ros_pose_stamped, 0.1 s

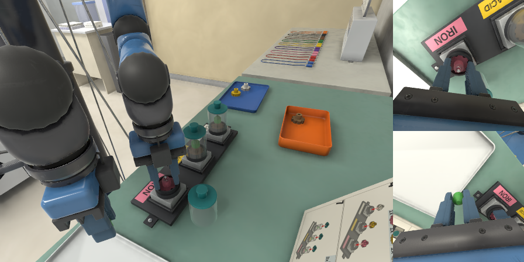R 355 -284 111, 0 1 -100, -66 75 0, 20. L 375 -141 67, 0 0 -100, 77 64 0, 30. Base. Camera 574 -387 403, -35 74 -58, 92 39 -7
right_pose: {position: {x: 0.3554, y: -0.2844, z: 0.1109}, orientation: {x: -0.356, y: 0.935, z: 0.003, w: 0.001}}
right_gripper: {position: 0.0199}
left_pose: {position: {x: 0.3749, y: -0.1407, z: 0.0674}, orientation: {x: -0.424, y: -0.906, z: 0.002, w: 0.002}}
left_gripper: {position: 0.0298}
base: {forward: 0.0000, left: 0.0000, turn_left: 0.000}

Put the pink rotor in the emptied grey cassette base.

right_pose: {position: {x: 0.3557, y: -0.2825, z: 0.1107}, orientation: {x: -0.356, y: 0.935, z: 0.002, w: 0.001}}
right_gripper: {position: 0.0000}
left_pose: {position: {x: 0.3732, y: -0.1366, z: 0.0931}, orientation: {x: -0.424, y: -0.906, z: 0.000, w: -0.002}}
left_gripper: {position: 0.0000}
base: {forward: -0.0002, left: 0.0001, turn_left: 0.000}
